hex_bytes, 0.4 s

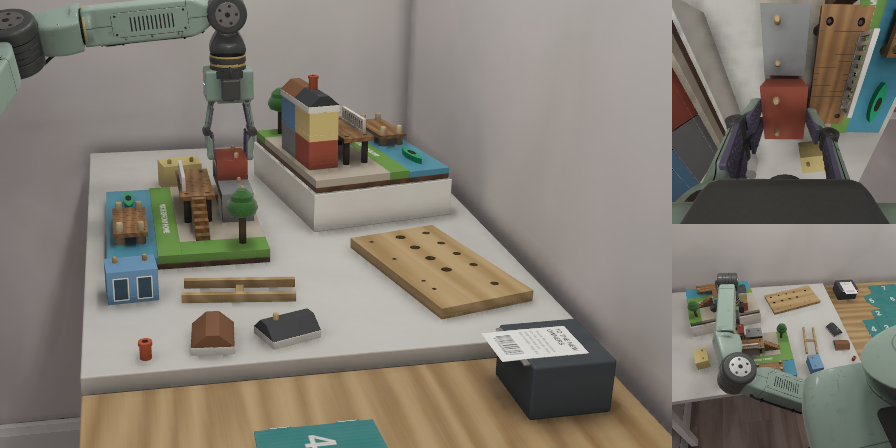R -185 523 1754, 0 100 0, -98 0 -22, 54. Base. Camera 645, 1 36 93, 100 -2 0

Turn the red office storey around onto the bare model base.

7FC806899800800800A0A800800800
